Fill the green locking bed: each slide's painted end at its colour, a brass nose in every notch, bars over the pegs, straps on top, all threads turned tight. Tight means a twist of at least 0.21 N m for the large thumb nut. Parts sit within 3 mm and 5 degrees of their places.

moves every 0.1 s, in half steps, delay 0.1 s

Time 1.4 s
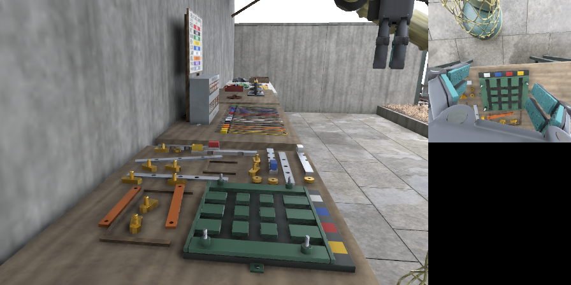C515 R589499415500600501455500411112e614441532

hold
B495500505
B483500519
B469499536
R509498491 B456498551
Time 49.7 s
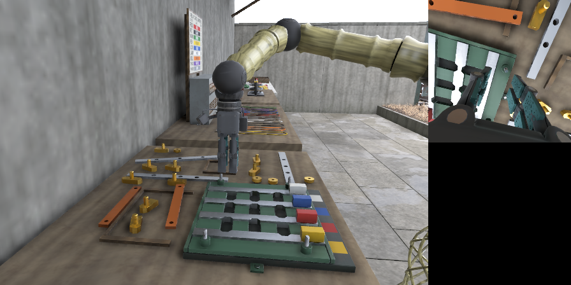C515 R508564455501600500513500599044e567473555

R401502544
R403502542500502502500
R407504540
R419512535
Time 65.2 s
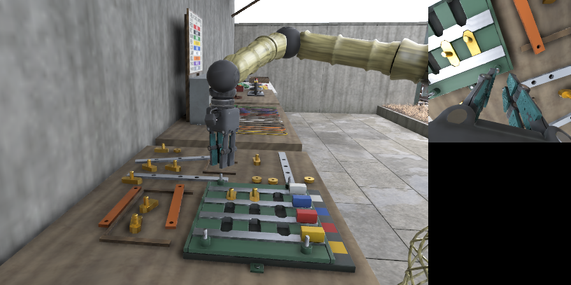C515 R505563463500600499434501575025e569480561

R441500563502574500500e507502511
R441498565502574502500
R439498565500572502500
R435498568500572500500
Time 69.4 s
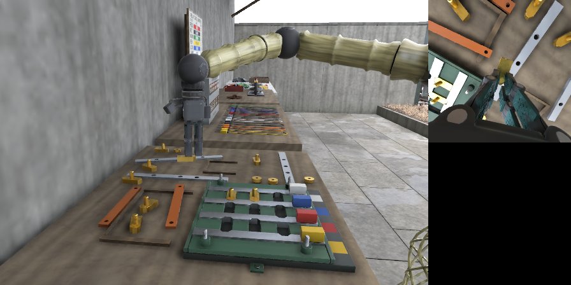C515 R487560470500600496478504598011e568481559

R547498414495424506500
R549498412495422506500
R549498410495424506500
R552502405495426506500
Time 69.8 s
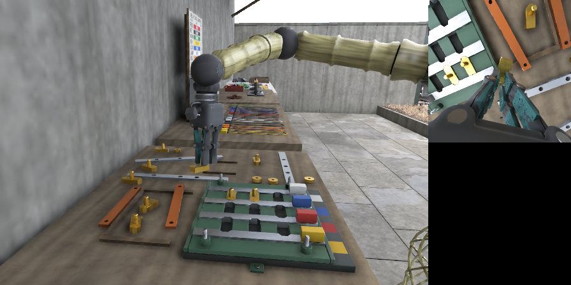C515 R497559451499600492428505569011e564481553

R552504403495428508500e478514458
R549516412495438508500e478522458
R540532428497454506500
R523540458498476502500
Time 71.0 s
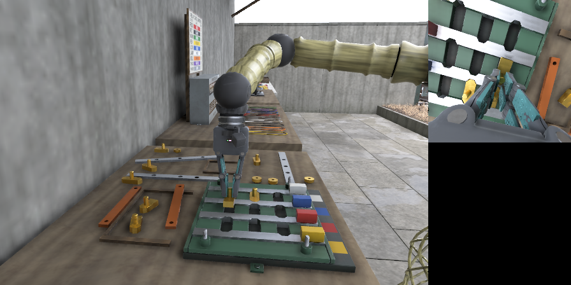C515 R511569425499599487401501512011e558488540

R502510500
R502512500
R500508504
R500504506
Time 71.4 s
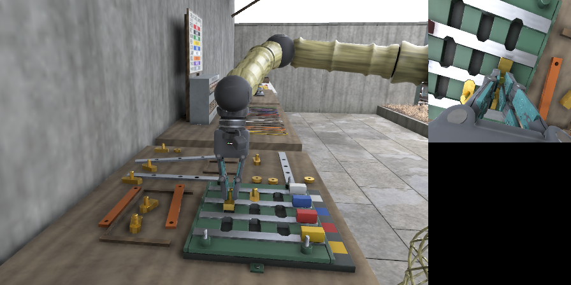C515 R511572425498599487401500511011e558488540

R502506504506500500500
R502510498514500499500
R500512494520500498500
R499510492520500496500
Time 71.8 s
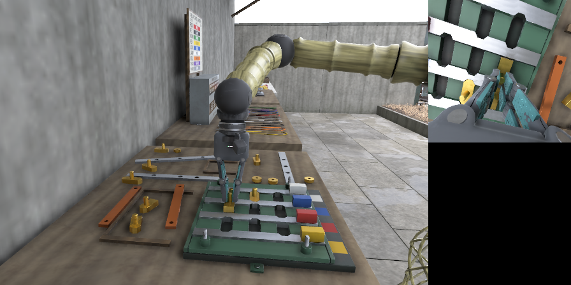C515 R511573426499600492401500511012e557488538

R500504494
hold
hold
R502502502502500500513
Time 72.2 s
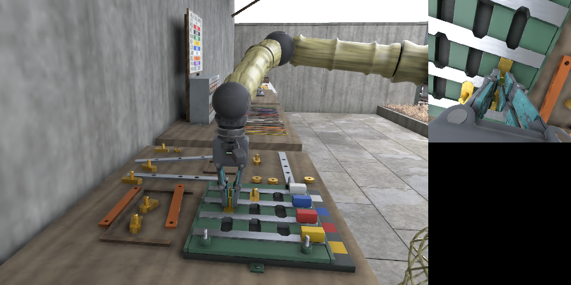C515 R511575425500600501401500511012e555486532

R502502500
hold
hold
hold
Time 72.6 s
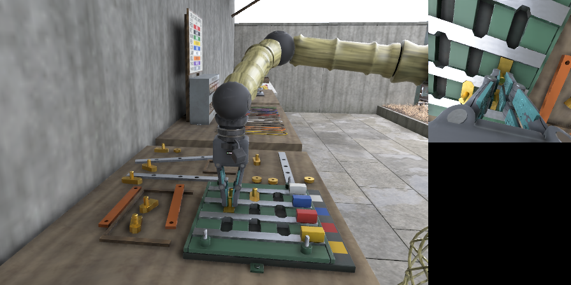C515 R511575425500600501401500511011e555486531

hold
hold
hold
R500488500
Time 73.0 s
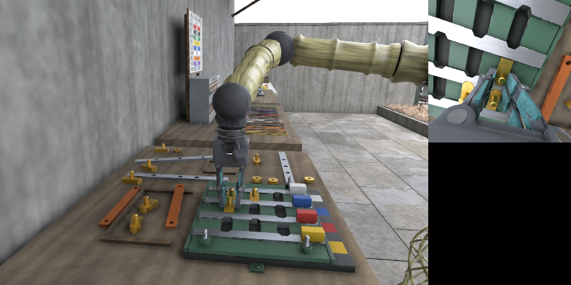C515 R511575425500600501401500511025e555486531

R498470500
R482454501498502500500
R454450506500506500500
R425460512500512500500e497494486
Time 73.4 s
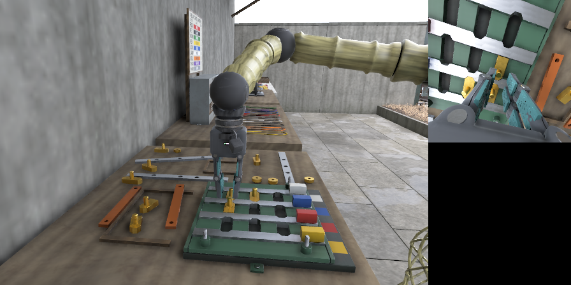C515 R508568425500600501401500512025e555484532

R405478514500518500500e492508477
R397492515500522502500
R395496515500524502500
R395502515500524502500
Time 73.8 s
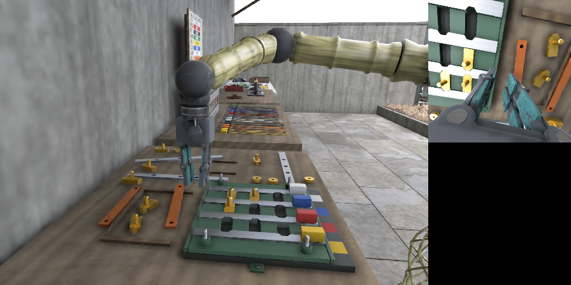C515 R487563429501600501403500526025e554484527

R395504515500522502500
R403510514500520502500
R419518513500516502500
R445526509500508502500
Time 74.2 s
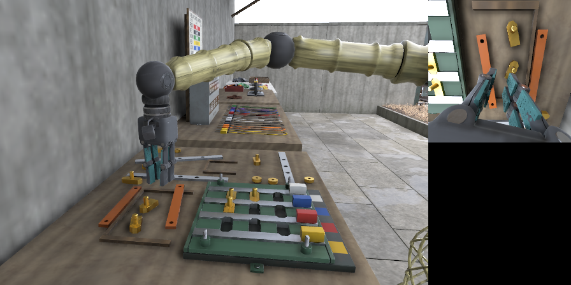C515 R465565432501600500409501541025e551488515

R472532502
R492530501
R500516500
hold
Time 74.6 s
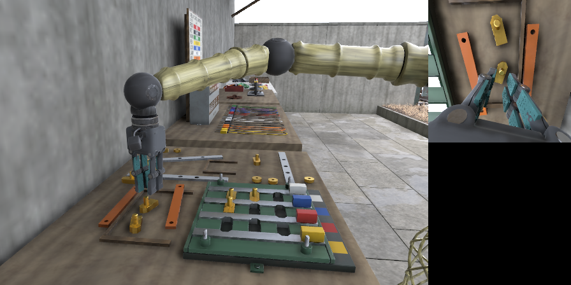C515 R460571433501600500410501543025e550493509

R502498498500502502500
hold
R500500500
R500506500
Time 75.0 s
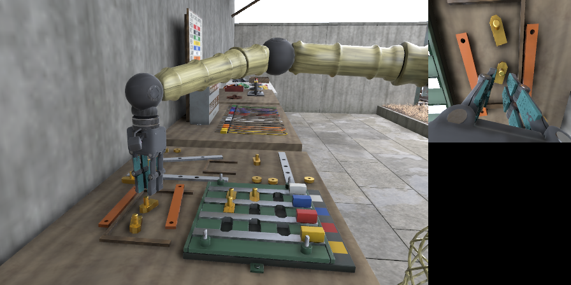C515 R460571433500600500410500544025e550493510

R500514498
R502522498
R502524498
R500524500
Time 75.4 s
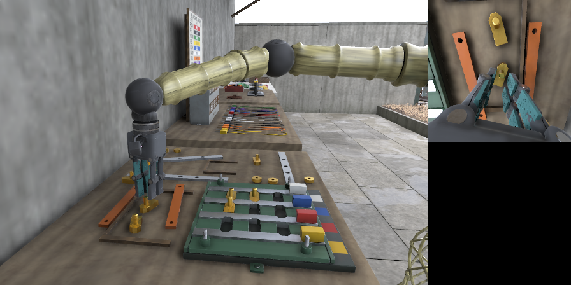C515 R460574433500600500410500543025e550494509

R500520500
R500514500
R500506500
hold
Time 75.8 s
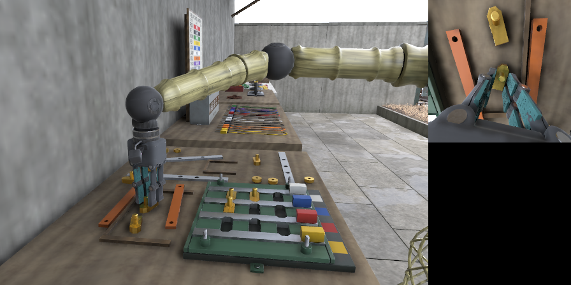C515 R460578433500600500410500543025e550497509

R502500500
hold
hold
hold
R500498500500500500476
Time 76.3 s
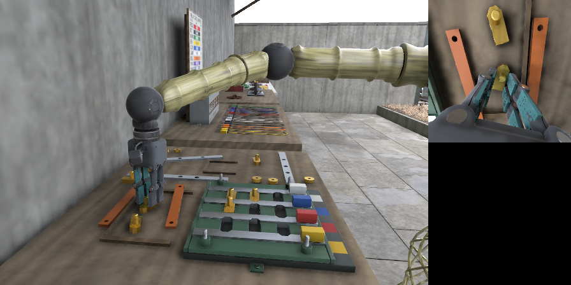C515 R460578433500600500410500543025e550497509

hold
hold
hold
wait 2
R500488498
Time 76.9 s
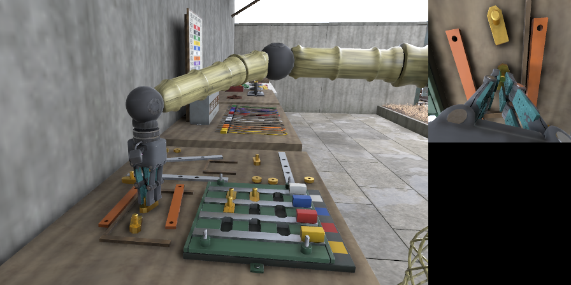C515 R460578433500600500410500543011e550497509

R500470498
R510444495500498500500
R525422490
R548422478502496500500
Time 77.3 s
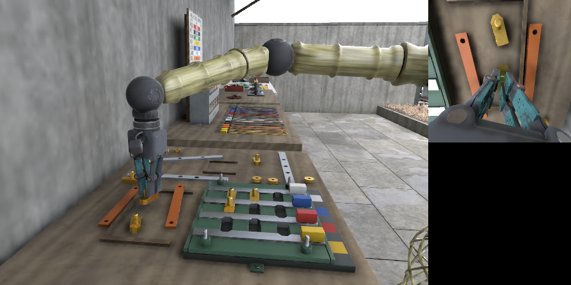C515 R461570432500600500410500543011e550493510

R575442466504492500500
R593468456504490498500
R601486454504488498500e503480514
R605496453506486498500e503486508
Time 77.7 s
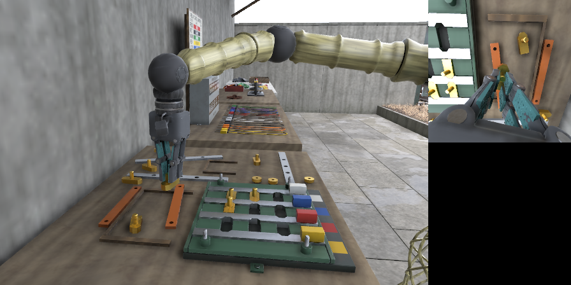C515 R481559423499600503407498536011e552482516

R605500453506486496500
R604498451506486496500
R604500451506486498500
R604500451506486498500
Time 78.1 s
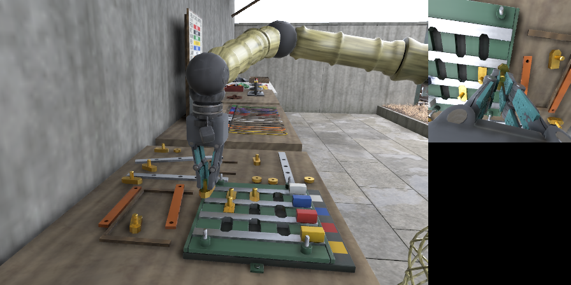C515 R500559414500600508404498527011e552479516

R604500451506486496500
R602500451506486496500
R603502453506488496500
R595512458504490498500e495504468
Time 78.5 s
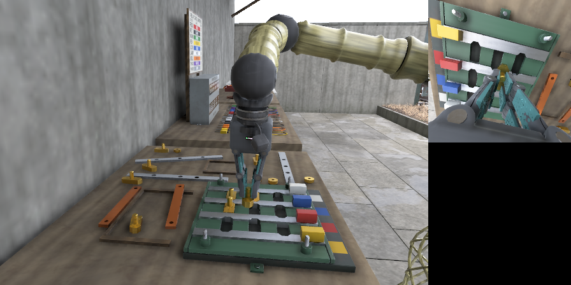C515 R522560404501599512401499517011e552475511

R579524463504492498500e496510470
R554534475
R527538486500498498500
R510530495
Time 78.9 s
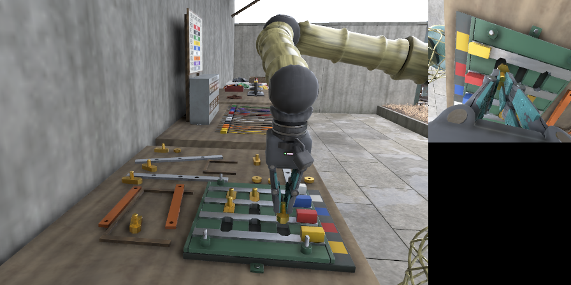C515 R537565397501599514401500512011e552476504

hold
hold
R500498500
hold
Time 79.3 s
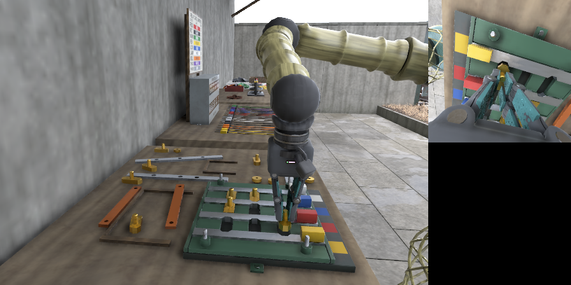C515 R537568397502599514401500512011e551478504

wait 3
R500500500
hold
hold
R500498500
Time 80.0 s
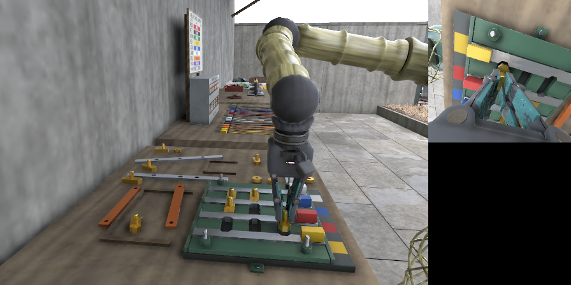C515 R537568397502599514401500512011e551479504

hold
R502502500
R502504500
R502508500
R500510500
R500508496
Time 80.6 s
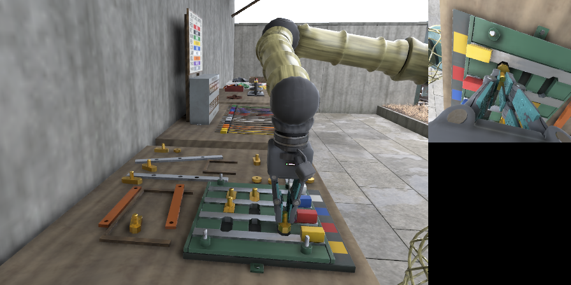C515 R537570397502599514401500512011e551479504

R500504494
R502508496494500500500
R502512502486500503500
R500514506480500504500
